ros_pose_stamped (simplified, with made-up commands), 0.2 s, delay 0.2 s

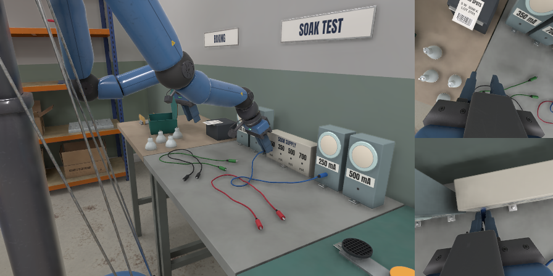R 651 -28 49, 50 -2 -87, -2 -100 2, 10. L 469 222 136, 34 8 -94, 24 -97 0, 34. Base. Camera 12 -802 392, 43 85 -29, 89 -46 -2
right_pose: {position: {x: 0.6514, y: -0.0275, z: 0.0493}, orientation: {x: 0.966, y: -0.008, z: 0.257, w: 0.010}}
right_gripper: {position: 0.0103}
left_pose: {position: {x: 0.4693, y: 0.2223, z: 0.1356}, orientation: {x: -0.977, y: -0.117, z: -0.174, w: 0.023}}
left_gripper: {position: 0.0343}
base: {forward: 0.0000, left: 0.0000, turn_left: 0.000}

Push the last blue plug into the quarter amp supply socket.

right_pose: {position: {x: 0.6606, y: -0.0274, z: 0.0518}, orientation: {x: 0.963, y: -0.009, z: 0.271, w: 0.004}}
right_gripper: {position: 0.0001}
left_pose: {position: {x: 0.4736, y: 0.2226, z: 0.1329}, orientation: {x: -0.978, y: -0.117, z: -0.172, w: 0.023}}
base: {forward: 0.0010, left: 0.0001, turn_left: 0.001}
